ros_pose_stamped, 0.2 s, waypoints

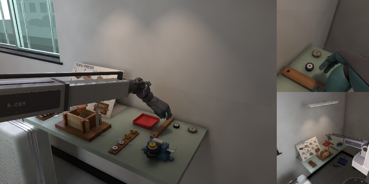R 915 -119 83, 39 5 -92, 14 -99 1, 40, tips 15 20 122, 24 75 123, 6 75 123, -9 31 78, -18 32 70. Base. Camera 55 -609 597, 74 57 -36, 61 -79 2
pose: {position: {x: 0.9154, y: -0.1193, z: 0.0832}, orientation: {x: -0.977, y: -0.069, z: -0.201, w: 0.009}}
gripper: {position: 0.0404}
thumb: {thumb_x: 0.0151, thumb_y: 0.0199, thumb_z: 0.1219}
index: {index_x: 0.0238, index_y: 0.0751, index_z: 0.1229}
middle: {middle_x: 0.0061, middle_y: 0.0755, middle_z: 0.1228}
ring: {ring_x: -0.0089, ring_y: 0.0314, ring_z: 0.0784}
little: {little_x: -0.0184, little_y: 0.0323, little_z: 0.0703}
base: {forward: 0.0000, left: 0.0000, turn_left: 0.000}

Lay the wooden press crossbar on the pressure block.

pose: {position: {x: 0.9190, y: -0.1235, z: 0.0530}, orientation: {x: -0.977, y: -0.047, z: -0.206, w: 0.008}}
gripper: {position: 0.0402}
thumb: {thumb_x: 0.0150, thumb_y: 0.0198, thumb_z: 0.1219}
index: {index_x: 0.0241, index_y: 0.0754, index_z: 0.1229}
ring: {ring_x: -0.0090, ring_y: 0.0320, ring_z: 0.0782}
little: {little_x: -0.0179, little_y: 0.0329, little_z: 0.0707}
